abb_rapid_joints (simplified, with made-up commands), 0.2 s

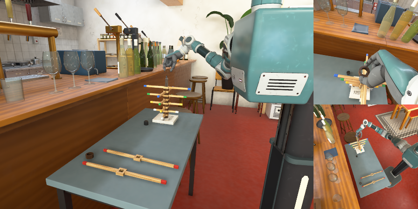R joints -21 68 64 71 85 -86 -5, 359 -665 1090, 19 38 -90, 91 -41 2, 18, tips 15 23 124, 15 67 125, 6 45 63, -11 43 56, -22 42 51. Torso joints 732. Base. Camera 264 592 1215, 13 -95 -28, -99 -13 1
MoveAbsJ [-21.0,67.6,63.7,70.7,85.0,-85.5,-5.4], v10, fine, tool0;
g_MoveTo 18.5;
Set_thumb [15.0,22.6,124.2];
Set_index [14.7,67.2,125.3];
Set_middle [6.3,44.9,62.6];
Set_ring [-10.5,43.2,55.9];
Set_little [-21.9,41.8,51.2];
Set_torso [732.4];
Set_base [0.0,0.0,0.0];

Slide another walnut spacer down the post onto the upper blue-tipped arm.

MoveAbsJ [-19.5,73.0,58.1,58.8,88.1,-81.0,-10.8], v300, fine, tool0;
g_MoveTo 3.9;
Set_thumb [15.9,38.4,120.4];
Set_index [17.0,51.3,120.5];
Set_middle [6.2,44.9,62.5];
Set_ring [-9.9,43.0,55.9];
Set_little [-21.4,41.7,51.4];
Set_base [-0.1,0.0,0.0];
